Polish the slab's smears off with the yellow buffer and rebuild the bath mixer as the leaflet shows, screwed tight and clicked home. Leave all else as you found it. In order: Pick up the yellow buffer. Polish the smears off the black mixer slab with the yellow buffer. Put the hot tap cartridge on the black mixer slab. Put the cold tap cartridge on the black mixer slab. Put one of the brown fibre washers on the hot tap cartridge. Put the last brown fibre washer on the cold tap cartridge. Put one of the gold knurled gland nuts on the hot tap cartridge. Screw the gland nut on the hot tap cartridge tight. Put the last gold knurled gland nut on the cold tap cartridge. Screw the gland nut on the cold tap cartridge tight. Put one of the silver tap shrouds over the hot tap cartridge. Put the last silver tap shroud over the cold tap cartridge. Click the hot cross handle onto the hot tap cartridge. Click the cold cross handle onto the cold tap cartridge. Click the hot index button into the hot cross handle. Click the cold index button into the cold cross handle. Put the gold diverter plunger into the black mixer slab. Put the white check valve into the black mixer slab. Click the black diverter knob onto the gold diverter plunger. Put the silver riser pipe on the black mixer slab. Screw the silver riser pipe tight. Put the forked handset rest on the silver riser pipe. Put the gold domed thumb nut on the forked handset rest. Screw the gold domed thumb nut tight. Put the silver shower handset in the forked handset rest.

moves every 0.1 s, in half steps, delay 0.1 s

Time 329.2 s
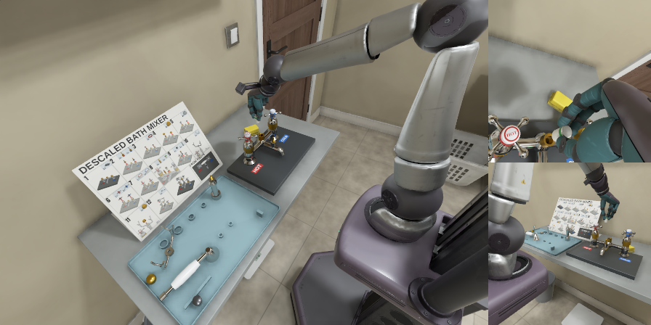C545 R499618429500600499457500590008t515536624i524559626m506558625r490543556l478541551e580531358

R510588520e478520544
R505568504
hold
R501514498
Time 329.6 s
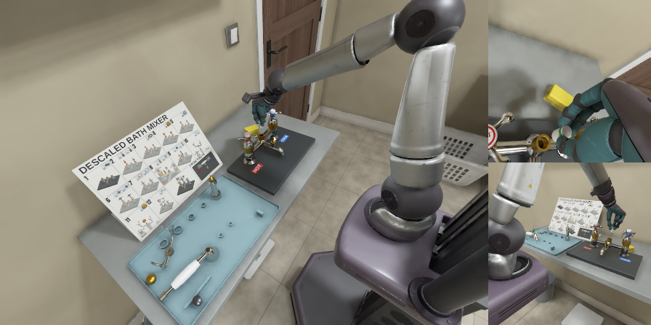C545 R502632436500600500457500590008t515536624i524559626m506558625r490543556l478541551e577534366

hold
hold
hold
R504514495502500501500t500510496i499492497r500501500l500501500
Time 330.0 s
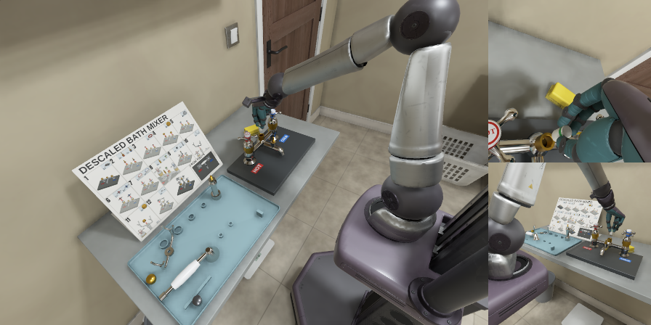C545 R502634436500600500457500590008t515536624i524559626m506558625r490543556l478541551e576535367

R506528492504500505500
R505534491
R505530494
R502524497
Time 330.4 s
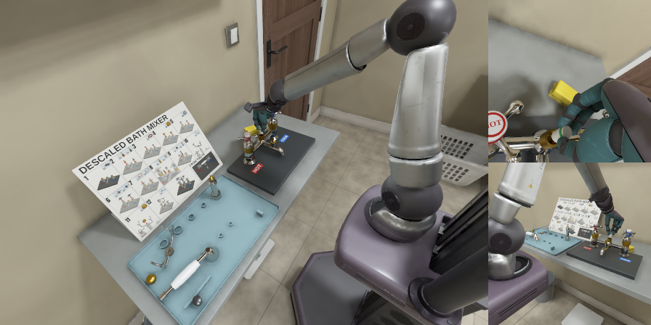C545 R502638435498600501457498590008t514535624i524558625m506558625r490543556l478542551e575535366

R503520500
hold
hold
R501500498
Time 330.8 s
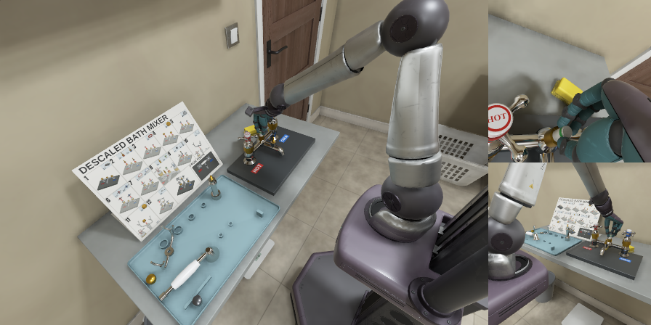C545 R502641435497600501457498590008t514536624i524558625m506558625r490543556l478542551e573536367

hold
Rt502511497
hold
R501502498
R501510498
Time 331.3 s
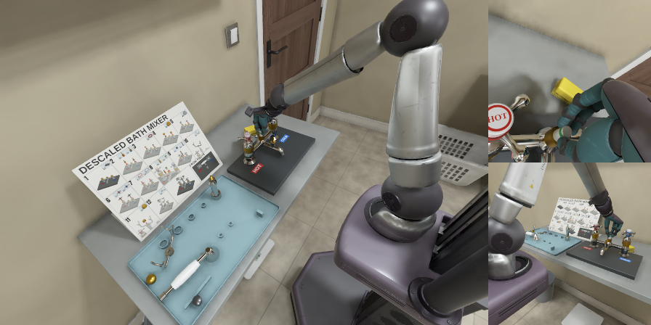C545 R502641435497600501457498590008t514535624i524558625m506558625r490543556l478542551e572536367

R501512498t501506498i499497499m500498499
Rt500500499i500499500m500499500
Rt500498500i500502500m500502500
Rt500496500i500504500m500504500
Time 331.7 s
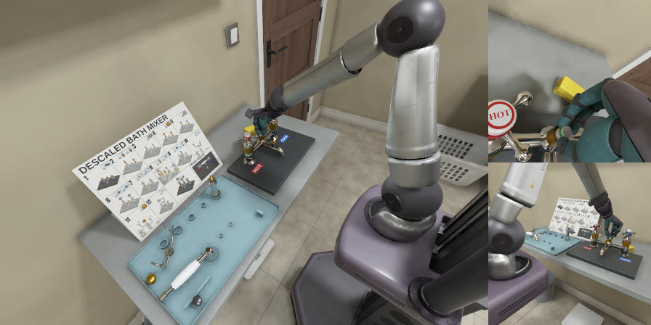C545 R502643435498600501457498590009t514535624i524559625m506558625r490543556l478542551e571536368

Rt501494501i500506500m500507500r500499502l500499501
R503498500t501495500m500506500r500500504l501498505
Rr500499504l501499503
Ri499501500m500501500r501497504l501499505
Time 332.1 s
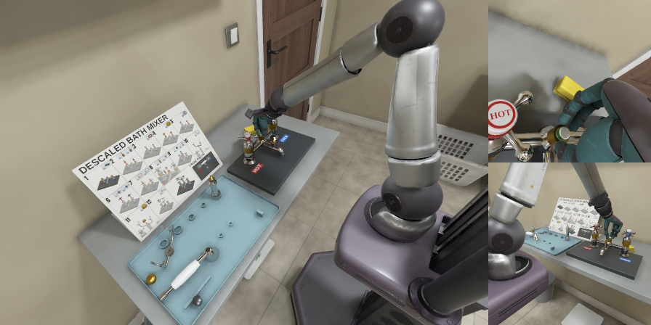C545 R502643435498600501457498590021t514529624i524565625m506565625r490543558l478541553e571536368

Rr500497504l501499504
Rr500499505
Rl500499502
Rr500500502
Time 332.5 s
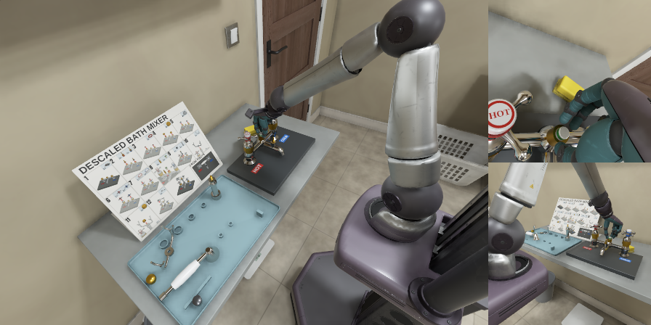C545 R502643435498600501457498590023t514528624i523565625m506566625r490540564l479539558e571536368

Rr500500501l500500501
hold
R501494498
R501466498
R501432496t501493500i500507500m501506500
R496400479500498500500
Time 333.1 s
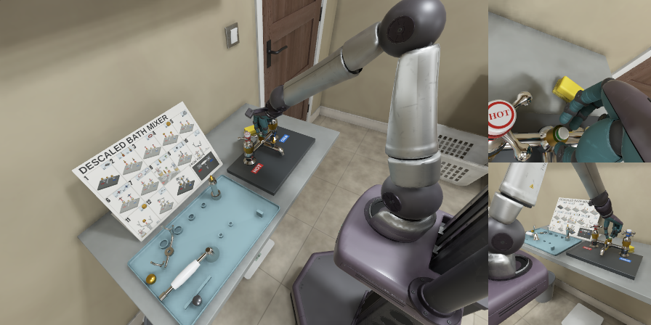C545 R502642435497600501457498590023t514528624i523565625m506566625r490540566l478539559e572536367

R488390453500492500500m500505500
R477412419500472500500
R468446391500450500500e547482456
R459476370498436499500
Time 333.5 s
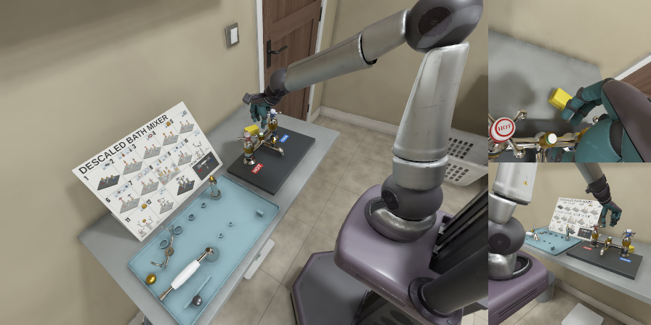C545 R500625428497600502453497588036t515522624i523572625m506572625r490540566l478539559e579531358

R456488357500432500500
R454494348501430498500
R452496344500432500500
R450498342498432499500
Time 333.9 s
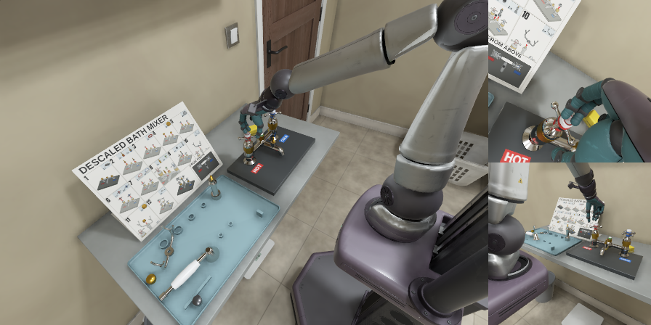C545 R493622406498600501423498564036t515521624i523572625m506572625r490540566l478539559e586529353

R450502342498432499500e515508529
R452506344498432499500
R452510344498432499500
R452514344497432500500
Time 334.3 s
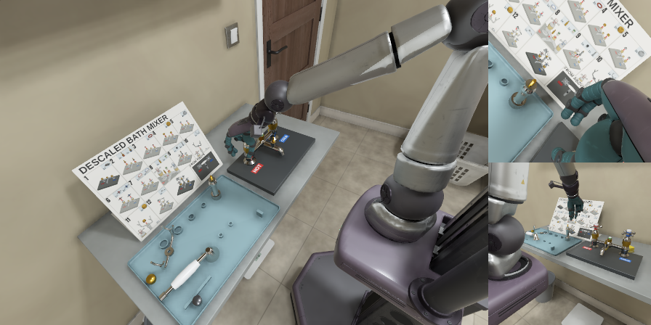C545 R484622379499600500405499530036t515521624i523572625m506572625r490540566l478539559e588530355

R452518344499432502500
R453524345500434500500
R453528345500434500500
R454532348500434500500
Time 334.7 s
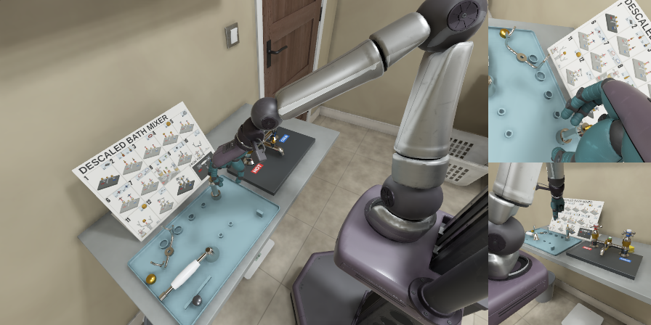C545 R476625353499600500400499490036t515521624i523572625m506572625r490540566l478539559e582534365

R454536348500436500500
R454540350500436500500e374564549
R454542348500436500500
R454544350500436500500
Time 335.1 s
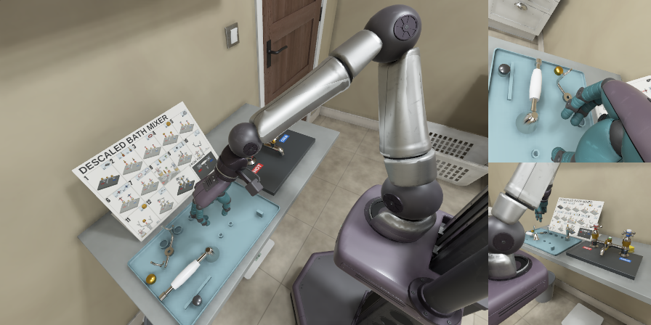C545 R467631327500600500411500454036t515521624i523572625m506572625r490540566l478539559e564541374

R457544350500436500500
R459542357500436500500
R462542369499440502500
R472550405499458502500
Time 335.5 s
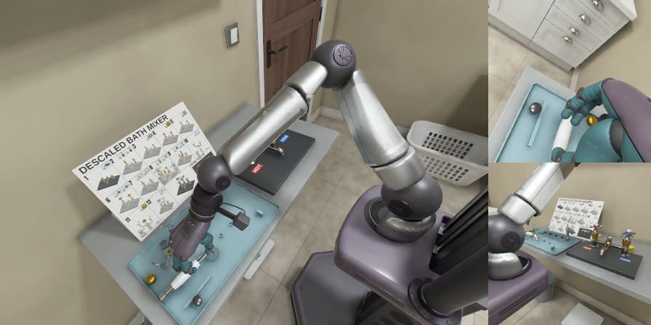C545 R459639302501600501435501424036t515521624i523572625m506572625r490540566l478539559e539556376

R484554442499478502500
R496542476
hold
hold
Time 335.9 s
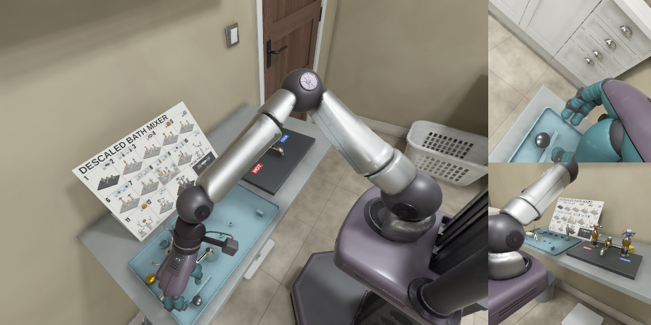C545 R455647289500600500450500413036t515521624i523572625m506572625r490540566l478539559e526567373

R503498500
hold
hold
R503524500
R503550500e480528502
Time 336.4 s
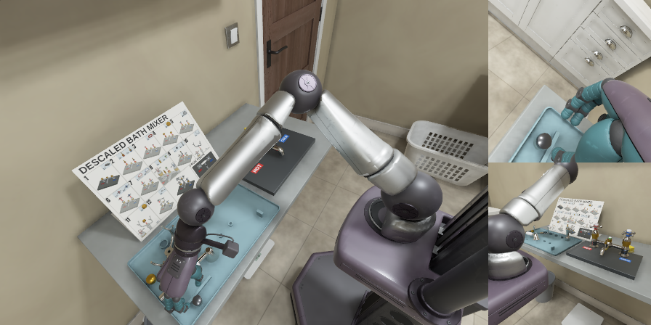C545 R455648289500600500450500413036t515521624i523572625m506572625r490540566l478539559e526567373

R503572500
R503574500
R503562500
R503544500
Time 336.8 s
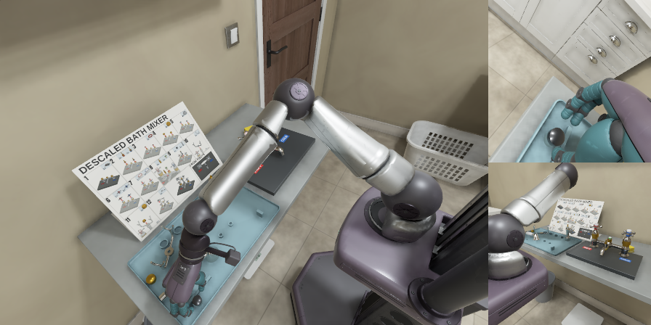C545 R455660288500600500450500413036t515521624i523572625m506572625r490540566l478539559e522572373

R503524500
hold
hold
hold
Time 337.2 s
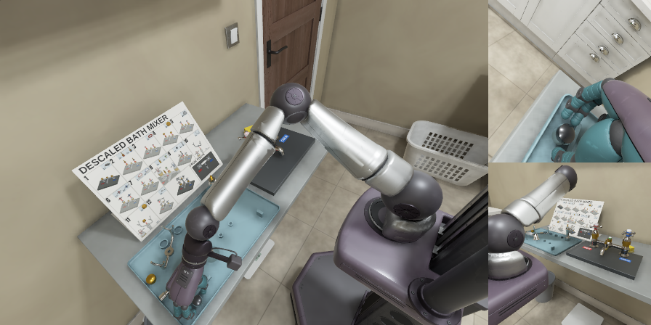C545 R455664288500600500450500413036t515521624i523572625m506572625r490540566l478539559e521574372

Rt500504501i500495500m500495500
hold
Rt500504500i500495500m500495500
Rt500505500i500495500m500495500
Rt500505500i500495500m500495500
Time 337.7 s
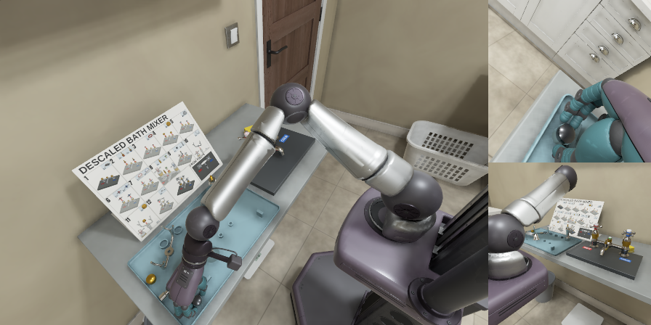C545 R455664288500600500450500413026t515526624i523567625m506567625r490540566l478539559e521574372

Rt500504500i500495500m500495500
Rt499500500i500494500m501500500
Rt500505499i500498499m500498499
Rt501511497i500497498m500496498r500500498l501500498
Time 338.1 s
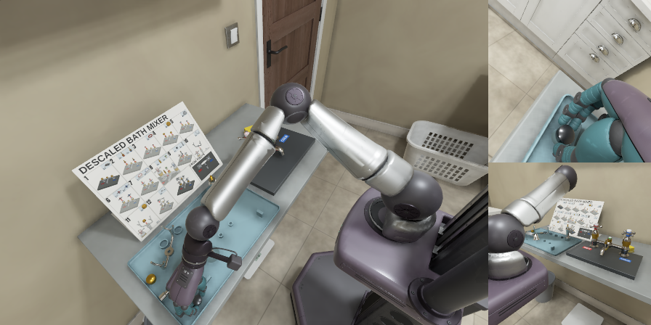C545 R455664288500600500450500413021t515527625i524562626m507564626r490540566l478539559e521574372

Rt502513496r500500497
R503494502t501511497i499496499m500495498r500500497l501500497
R505470509i499495499m500494498r500500497
R511444521i499494499r500500497l501500498
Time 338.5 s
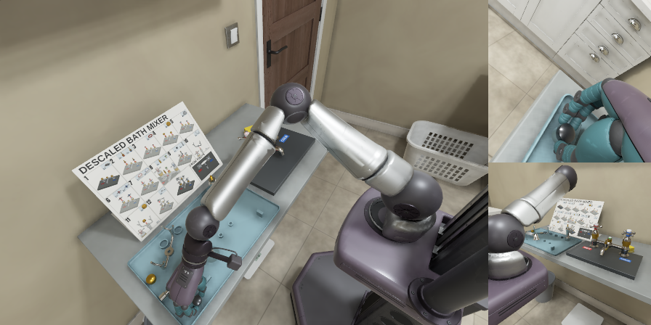C545 R455664289500600500450500413019t516529624i524563625m506564625r490540563l479539557e521574372

R527436559500508500500t501510498r500500497l501500498
R544446600500518500500t501511497r500500497l500500498
R558458631500524500500l500500498
R562464642500524500500t501513497i499494498m499494498r500501497l500500498
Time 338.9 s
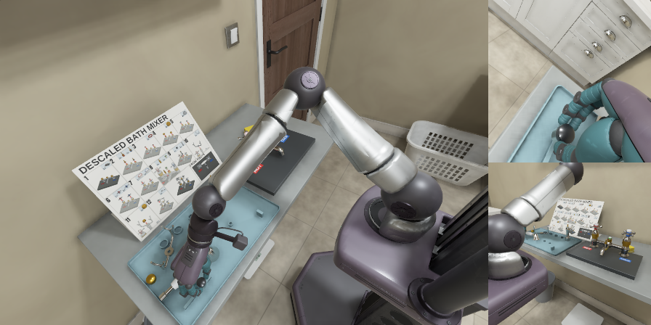C545 R460655300500600500445500416019t516529624i524563626m507563625r490540559l479539554e529568378

R564468643500524500500t501514496i499493498m499493497l500501498e624472576
R564468643498522499500t501515496m499492497e627480571
R564468643501522498500r499501499l500501499e632486562
R565468644501522498500m500493497l500501499
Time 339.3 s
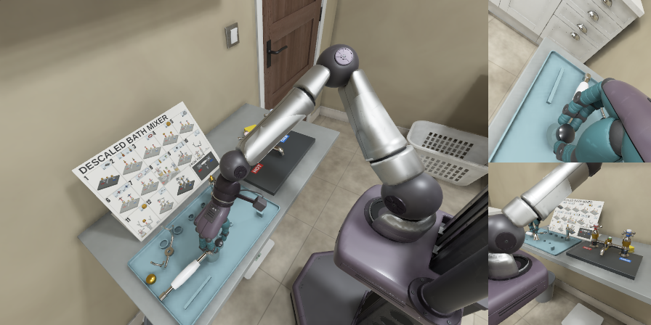C545 R470649324499600500434499425019t516529624i524562625m506563625r490541557l479540552e550561391

R564468643501524498500
R564468643500524500500i498493498r500502499l500501499
R562468645500524500500
R564468643500524500500
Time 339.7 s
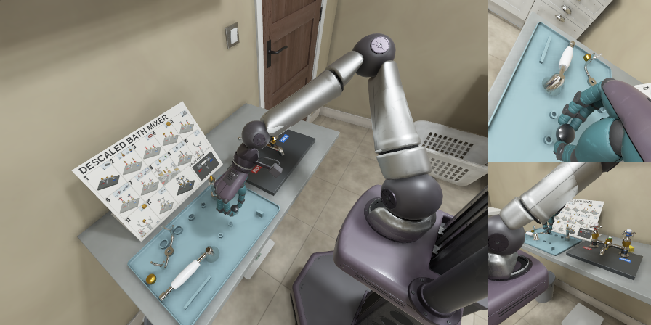C545 R480644348499600500424500435019t516529624i524562625m506563625r490542556l478541551e573560398

R562468645501524498500
R562468645501524498500e611518507
R562468645501522498500e603520504
R564468643500522500500
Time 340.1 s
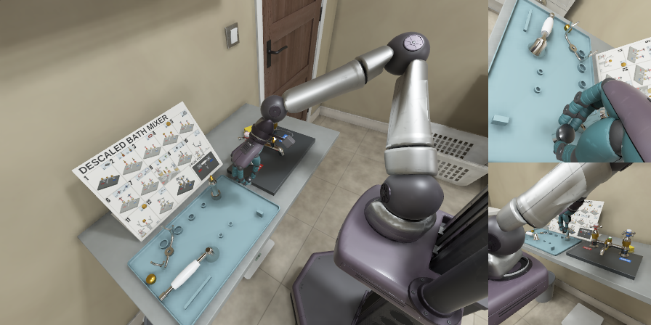C545 R491638373500600500416500446019t516529624i523563626m506563625r490543556l478542551e594561400

R564468643500524500500
R562468642500524500500
R562468642501524498500
R562468642501524498500
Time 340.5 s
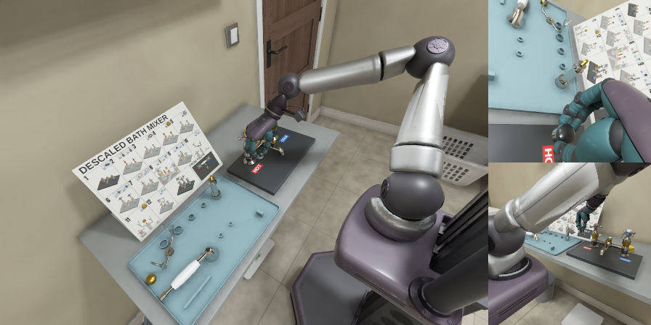C545 R501633398499600500409499458019t516529624i523563626m506563625r490543556l478542551e609564400

R563468640501524498500e542518495
R559474632500522500500
R544498600500516500500
R528522562
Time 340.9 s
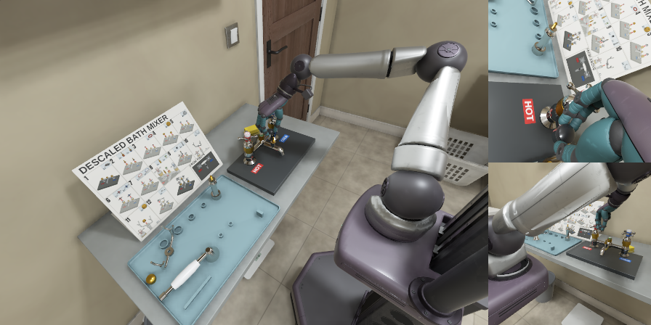C545 R511629421500600500404500471019t516529624i523563626m506563625r490543556l478542551e617567399

R513528525501504498500
hold
hold
R500500497
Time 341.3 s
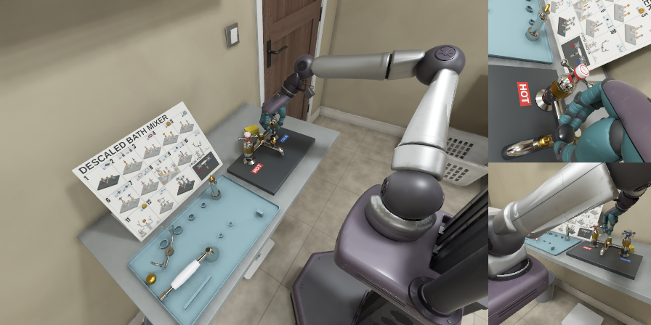C545 R514632427500600500404500474019t516529624i523563626m506563625r490543556l478542551e619570400

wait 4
R501498496
hold
hold
R500498497
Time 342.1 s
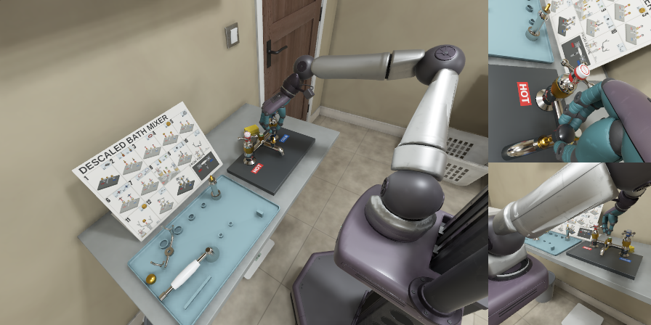C545 R514632427500600500404500474019t516529624i523563626m506563625r490543556l478542551e618570400

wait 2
R501514498
R501530498
R502536497
R502530497
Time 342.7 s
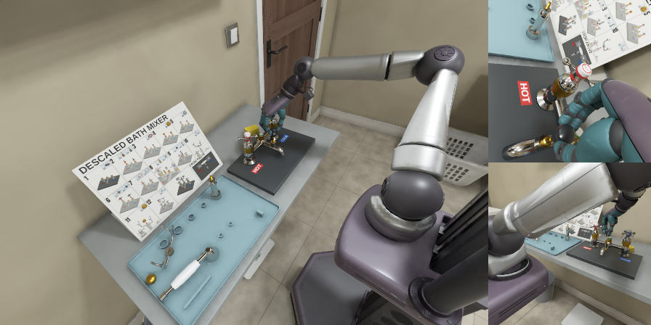C545 R513634427500600500404500474019t516529624i523563626m506563625r490543556l478542551e618571400

R502522497
R501518498
hold
hold
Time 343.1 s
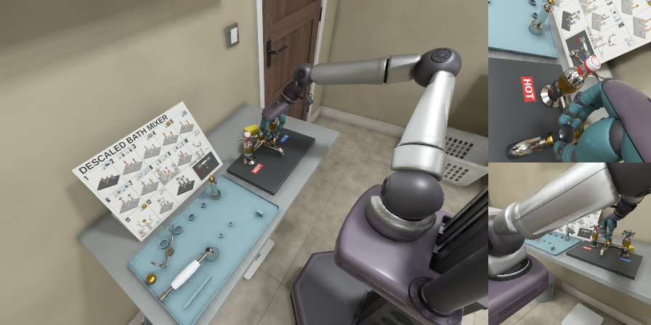C545 R514639427500600500404500474019t516529624i523563626m506563625r490543556l478542551e618572401

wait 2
Rt501507498i500496499m500497499
Rt500499500i500499500m500499500
Rt500498500i500502500m500502500
Rt500497500i499504500m500504500
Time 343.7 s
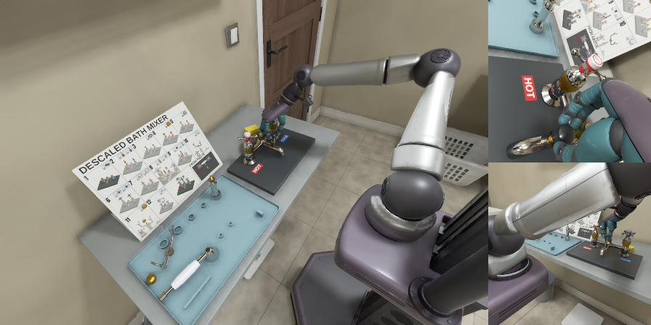C545 R514640427500600500404500474020t516528624i524563626m506563625r490543556l478542551e618573402

hold
Ri500503500r500499501l500499501
Rm500501500r500499502
Rr500498506l500499504
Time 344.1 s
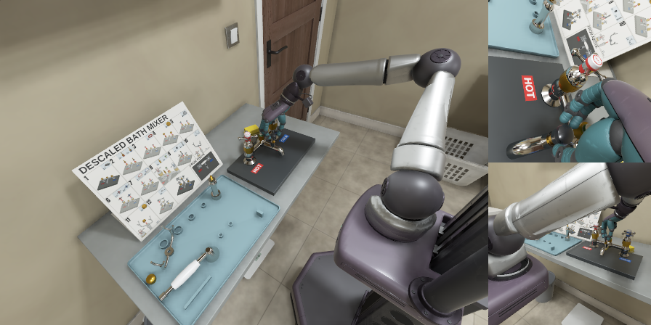C545 R514640427500600500404500474027t515525624i523567626m506567625r490543556l478541551e618573402

Rr500499504
R501496498l501499506
R501494498t500505500i500494500m500495500r500499506l501499506
Rr500499505l501499504
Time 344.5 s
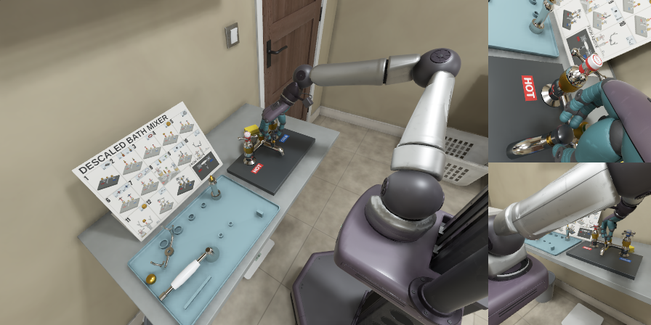C545 R514640427500600500404500474027t515525624i523568626m506567625r490541561l478540555e618573402

Rt499505500i500494500m500495500
Rt499500500i500498500m500495500
Rt501509497i499494498m500496498
Rt503528490i498486495m499488494r500501498l500500498
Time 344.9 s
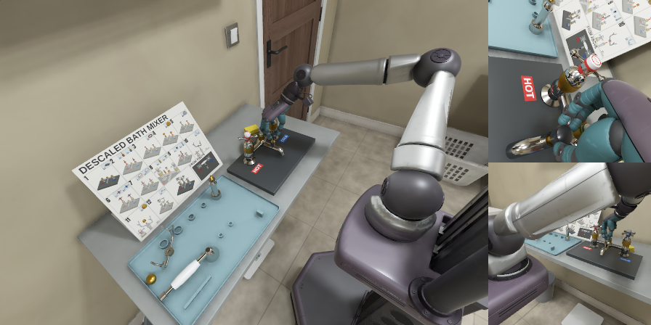C545 R514639427500600500404500474020t515528625i524562626m506563626r490540566l479539560e618572402

Rt505542479i497480491m499482490r500500497l501500497
Rt505540480r500500497
R502502497t505540480i496478491m500481490r500500497l501501497
R504508498m500480490r500500497
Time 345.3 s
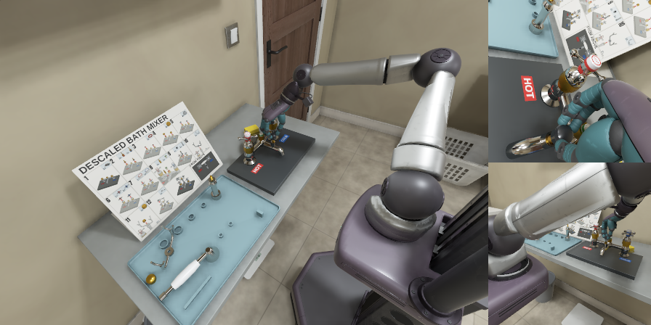C545 R514639427500600500404500474015t515532624i524561625m505562625r490540563l479539557e618572402

R506514499r500500497l500500498
R506520499t507544476i496477490m495478488r500500497l500500498
R507526501t508545475m494477488l500500498
R509532502r500501498l500501498
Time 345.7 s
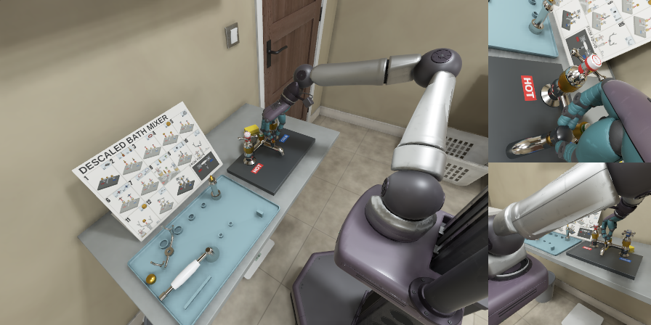C545 R514640427500600500404500474016t514531624i524560625m510562625r490540559l479540554e619573402

R509532502t509544475i497477489m500478488r500501498l500501498
hold
hold
Rt509543476m502478489r499501499l500501499
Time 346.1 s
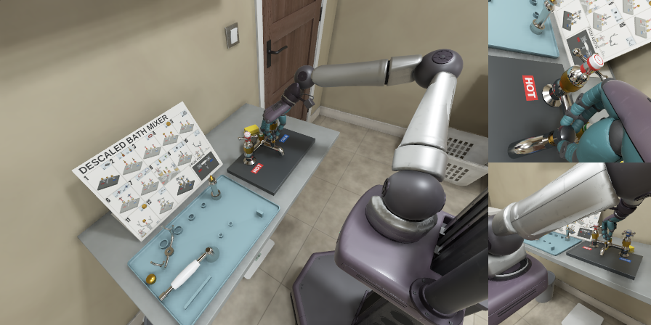C545 R514640426499600501404499473015t512532623i519562625m503562624r490541557l478541552e619573402

hold
hold
R503516500r500502499
R500502497t506535484i502479492m502482492r500501500
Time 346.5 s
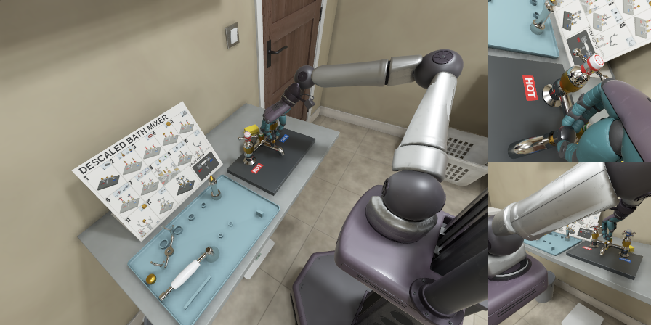C545 R514640426499600501404499473016t512532623i518562625m503562624r490542556l478542551e619573402

R500500497t502513496i501493498m501494498
Rt499499500i499501500m500501500r500499500
Rt498497500i498503500m499503500r500499500
Rt499496500i498505500m499505500
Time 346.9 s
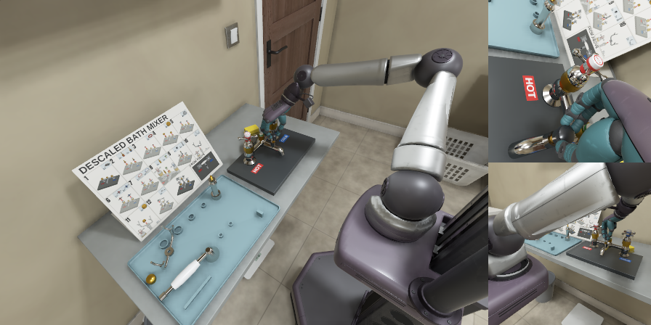C545 R514640426500600500404500474018t513530624i519563625m503562625r490542556l478542551e619572401

Rt501493500i501507500m501507500r500499504l500498504
Ri502507500m503507501l500499503
Rt502498500i504502500m503502500r500499507l501498505
R500498497i503499500m502499500l501499503
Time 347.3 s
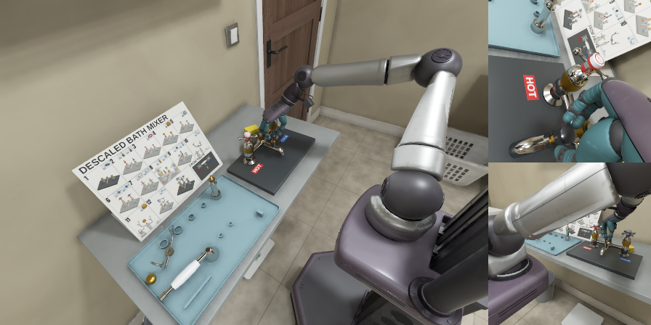C545 R514640426500600500404500474032t513524624i519571625m504570625r490541559l478540553e619572401

Ri503498500r500500504
Rm501499500r500500502l500500502
Rr500500502
Rl500500502
Rr500500501
